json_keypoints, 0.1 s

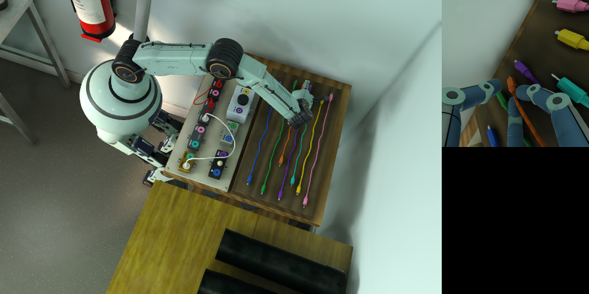R 594 211 850, 1 83 -56, 0 -56 -83, 15, tips 0 -27 147, 8 5 147, -8 5 147. Base. Camera 456 -778 2196, -7 43 -90, 95 31 8
{"arm": {"points": [592.5, 111.7, 916.6, 593.5, 221.2, 864.5, 593.5, 201.7, 835.4], "thumb": [0.0, -27.3, 146.8], "index": [8.2, 4.9, 146.7], "middle": [-8.3, 4.7, 146.9]}, "base": [0.0, 0.0, 0.000]}

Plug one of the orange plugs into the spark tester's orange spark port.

{"arm": {"points": [592.7, 112.0, 916.7, 593.6, 220.3, 862.7, 593.8, 202.9, 836.8], "thumb": [0.0, -21.3, 146.8], "index": [8.2, 5.0, 146.8], "middle": [-8.1, 4.6, 146.8]}, "base": [-0.1, 0.0, 0.000]}
